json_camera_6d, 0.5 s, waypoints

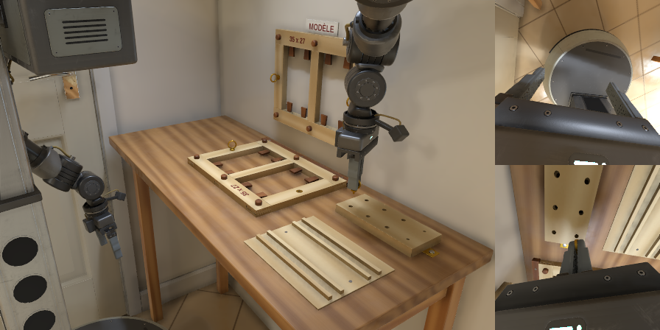R 226 37 878, 1 91 41, -56 34 -76, 4. L -412 248 1243, 18 92 36, 63 18 -76, 110. Base. Camera 1270, 0 -91 -41
{"right": {"position": [0.226, 0.037, 0.878], "rotation": [0.829, 0.219, -0.514, -0.559, 0.342, -0.756], "gripper": 0.004}, "left": {"position": [-0.412, 0.248, 1.243], "rotation": [0.760, -0.359, 0.542, 0.625, 0.177, -0.760], "gripper": 0.110}, "base": [0.000, 0.000, 0.000]}

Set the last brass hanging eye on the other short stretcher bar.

{"right": {"position": [0.132, 0.015, 0.945], "rotation": [0.999, -0.024, 0.039, 0.045, 0.406, -0.913], "gripper": 0.000}, "left": {"position": [-0.412, 0.248, 1.243], "rotation": [0.760, -0.359, 0.542, 0.625, 0.177, -0.760], "gripper": 0.110}, "base": [0.000, 0.000, 0.000]}
